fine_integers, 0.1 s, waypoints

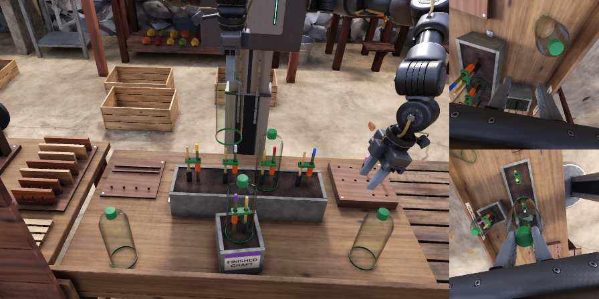R 498 -35 1278, 0 0 -100, -100 -6 0, 26. L 632 345 1072, 3 -26 -96, 99 14 -1, 42. Base. Camera 1316 35 1689, -77 -8 -63, -11 99 2
49809,-3545,127815,22839,-21565,-46,2630,63207,34471,107219,19259,22144,-2685,4227,0,0,0

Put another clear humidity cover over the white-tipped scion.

50277,-2883,126672,22949,-21471,-69,1645,66766,40789,104299,16975,22995,-2952,4227,-2,0,-4
